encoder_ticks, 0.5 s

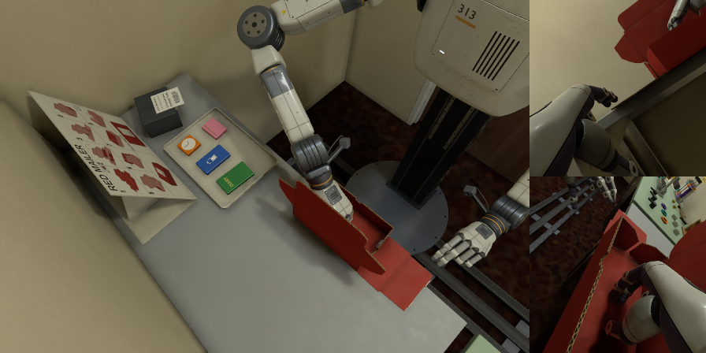R joints 64 37 -99 103 -106 35 157, 442 -31 838, 7 1 -100, 7 100 1, 28, tips 15 24 124, 23 67 125, 6 67 125, -10 40 66, -21 39 60. L joints -45 5 4 100 -11 38 16, 309 227 787, 81 -13 -57, -57 7 -82, 96, tips 16 14 122, 23 -108 123, 6 -109 124, -11 -41 74, -22 -40 77. Torso joints 764. Base. Camera 760 143 1725, -27 -39 -88, -74 67 -8
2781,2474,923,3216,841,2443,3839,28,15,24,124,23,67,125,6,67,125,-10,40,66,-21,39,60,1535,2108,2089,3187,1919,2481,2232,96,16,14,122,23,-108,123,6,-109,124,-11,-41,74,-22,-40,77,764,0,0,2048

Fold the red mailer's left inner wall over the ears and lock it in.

2769,2469,918,3196,849,2430,3819,13,17,32,123,25,69,125,6,67,125,-10,40,66,-21,39,60,1616,2108,2077,3044,1954,2608,2194,77,15,0,124,23,-91,125,6,-94,125,-10,-40,67,-21,-39,60,764,0,0,2048
